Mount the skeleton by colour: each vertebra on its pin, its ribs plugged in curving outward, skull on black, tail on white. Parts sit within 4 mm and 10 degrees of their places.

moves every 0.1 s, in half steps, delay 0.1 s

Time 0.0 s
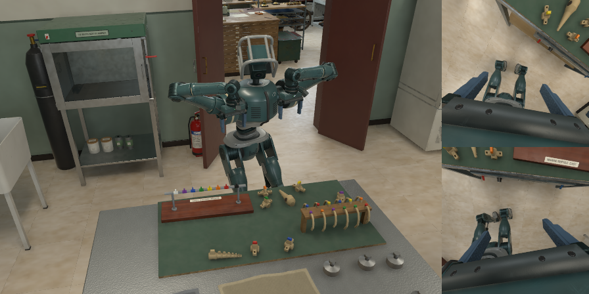C529 R508695650500600500412500453110e439653677 L581688672500600499412499453110e638647719

hold
R500496500 L500496500
R500484500e500484500 L500484500e500484500
R500470500e500468500 L500470500e500468500
R500456500e500456500 L500456500e500456500
R500448500e502452501 L500448500e497454501
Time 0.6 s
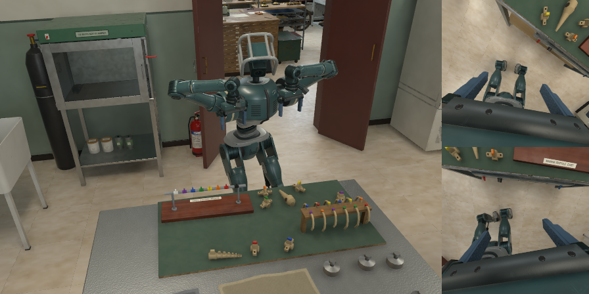C529 R508690650500600500412500453110e439650677 L581684672500600499412499453110e638643719

R500446500e502452501 L500446500e497454501
R500454500e500456500 L500454500e498456499
R500456500e500456500 L500456500e500456500
R500458500e500456500 L500458500e500456500
R500458500e500456500 L500458500e500456500
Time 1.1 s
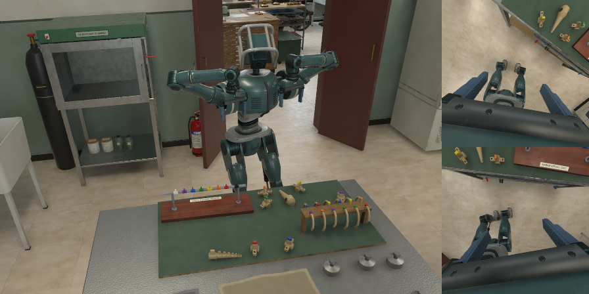C529 R508677650500600500412500453110e439638677 L581671672500600499412499453110e638632719

R500458500e500458500 L500458500e500456500
R500458500e500458500 L500458500e500458500
R500462500e498460499 L500462500e501460498
R500472500e498464496 L500472500e504462498
R500486500 L500486500
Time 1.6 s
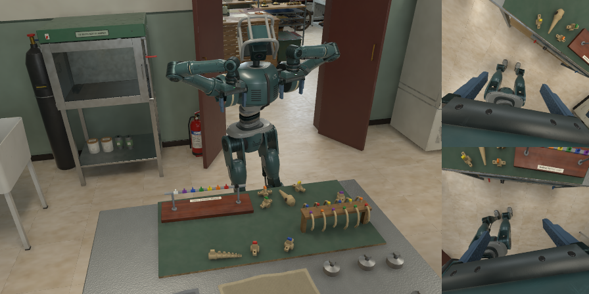C529 R508667650500600500412500453110e439627677 L581660672500600499412499453110e638620719

hold
hold
hold
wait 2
L497500501
L495502501501498505500
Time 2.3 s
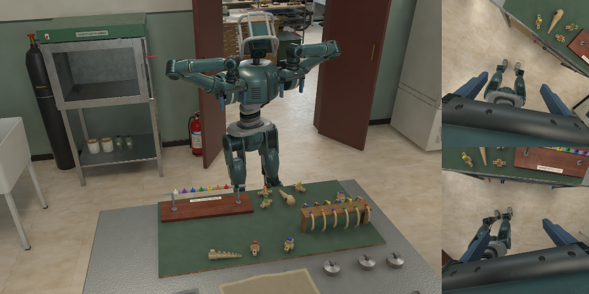C529 R508666650500600500412500453110e439624677 L581659672500600499412499453110e638618719

L487502502502496513500
L481502505503492520500e513506505
L473500507502490524500e516506509
L466498508505486532500e520510509
L458494509508484539500e525516509
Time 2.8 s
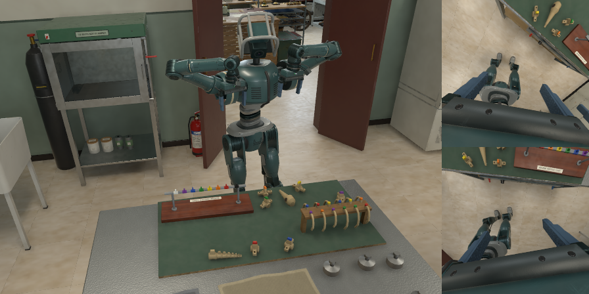C529 R508666650500600500412500453110e439624677 L577659673487599501415489449110e641619720

L453486510508480546500e530520512
L450478511513476551500e532524516
R500500500 L448466510516470557500e536526518
L450452506520466562500e537528521
L454440499524462567500e538530522
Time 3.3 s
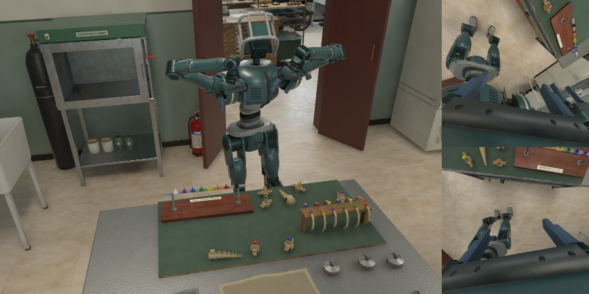C529 R508666650500600500412500453110e439624677 L565655675447585503437463431110e648624723

L465428494529458570500e539534524
L478416485535456573500e540536530
L496406475543452575500e540540532
L517402462548450578500e541542537
L539406451553448581500e539542541
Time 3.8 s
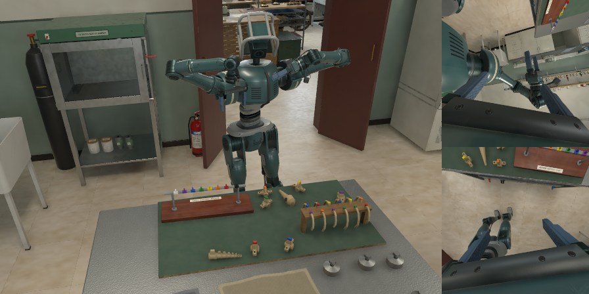C529 R508666650500600500412500453110e439624677 L557635673408538492495466406110e658633731

L566414441559446582500e537542544
L591428432564446582500e535544548
L615450427567446584500e532546548
L632480426570446583500e529544551
L648510430574446584500
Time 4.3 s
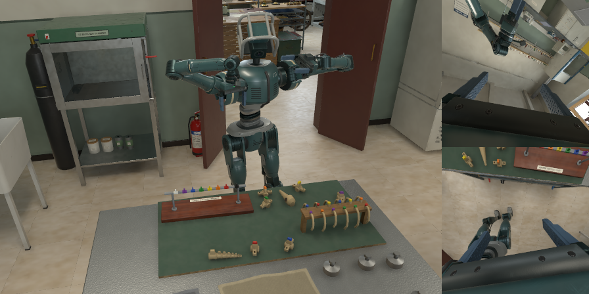C529 R508666650500600500412500453110e439624677 L576615657415484451542535416110e668644742

L655544441574446584500
L658574457575446582500e517540558
L653604474577446578500e513534558
L644628497577446576500e511534561
L632646522575446570500e507530564
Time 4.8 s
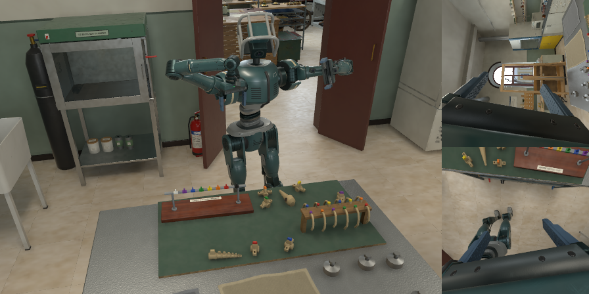C529 R508666650500600500412500453110e439624677 L616629644465488407515597482110e673654757

L624658545575446566500e503526564
L613664569575444559500e500522564
L602664592572444552500e496520564
L593660612569446544500e493522565
L579648628568448539500e489518567
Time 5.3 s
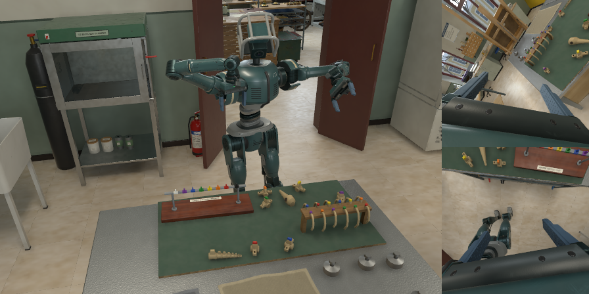C529 R508666650500600500412500453110e439624677 L647669657504544410453580537110e674661775

L563632640565452535500e487512564
L547612644563458531500
L532594642559462526500
L517574636553468523500
L507556626550472521500
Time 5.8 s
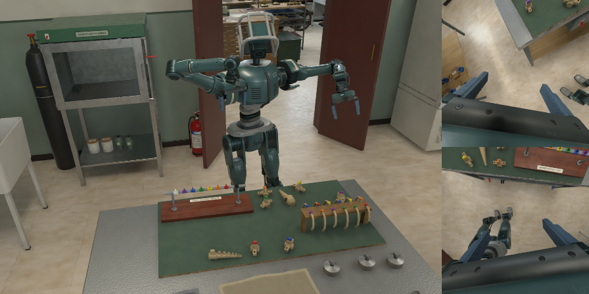C529 R508666650500600500412500453110e439624677 L663702693513587453417535543110e670664792

L502542614545476519500
L496530599538480515500
L495520582533484512500
L493512565525488509500
L494508547518492508500
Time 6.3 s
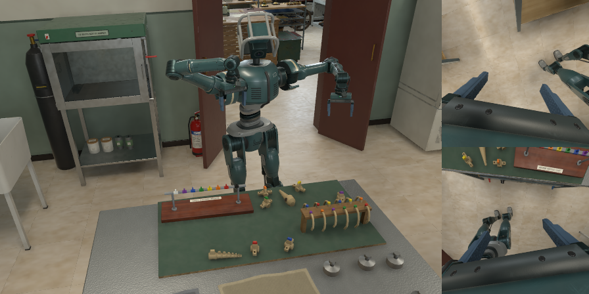C529 R508666650500600500412500453110e439624677 L663713721504599490405507532110e666663802

L497504530511494504500
L499502513
L500500504502500501500
hold
hold
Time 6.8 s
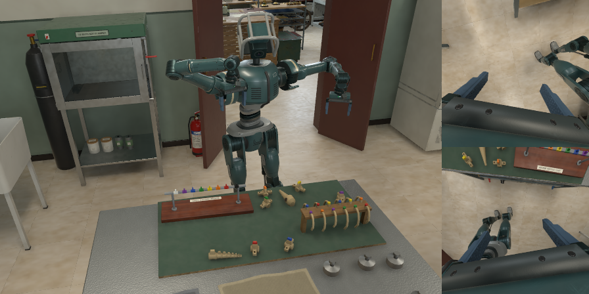C529 R508666650500600500412500453110e439624677 L662714728500600500404500528110e664663804

hold
B501499499
B503496495
B507491489
B510486484
B514481478
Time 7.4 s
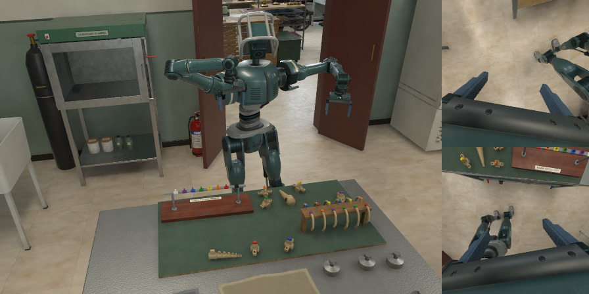C529 R505665648500600499411500455110e437624676 L660714724500600500405500530110e664663800

B517476473
B520472469
B522469465
B523466462
B525464459
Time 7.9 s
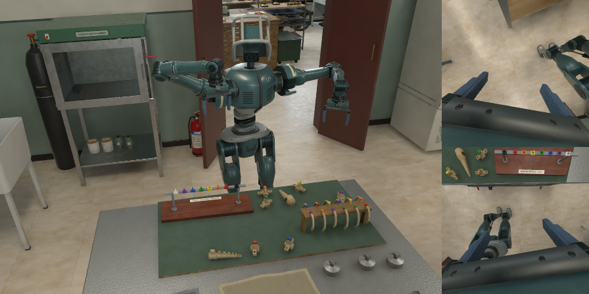C529 R487666637500600500406500465110e423624673 L649714696500600500408500540110e662663774

B526462457
B527460455
B528459454
B528460455
B527462456
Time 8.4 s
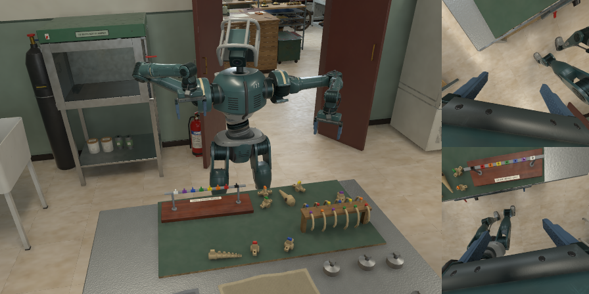C529 R457666626500600500402500480110e400624672 L626714657500600500416500554110e652663733

B525463458
B524464459
B523467462
B521471466
B518475471
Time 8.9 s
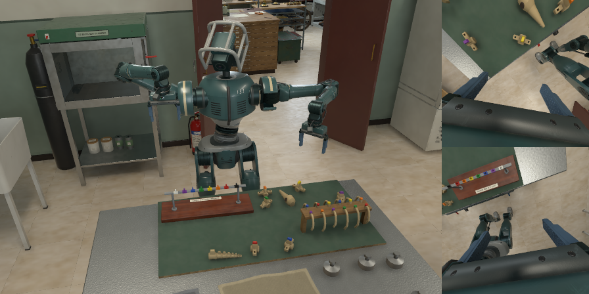C529 R428666620500600500400500495110e379624673 L600714626500600500425500566110e637663696

B515478476
B512483481
B509488486
B506493491
hold
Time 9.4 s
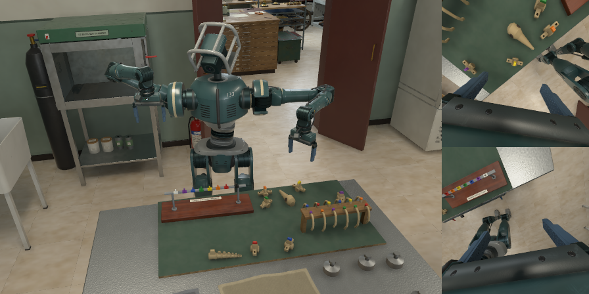C529 R414666618500600500400500502110e367624676 L586714612500600500430500571110e626663677

hold
hold
hold
hold
L500510500500500500460
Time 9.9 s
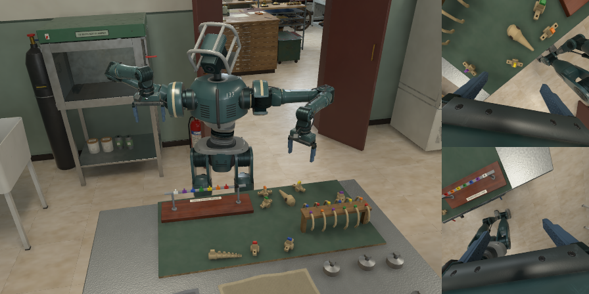C529 R413666618500600500400500502110e366624676 L586714611500600500430500572110e625663675

L502522501500500500460
L502544504500500500460
L504564505500500500460
L504586505500498500460
L506598506500498500460
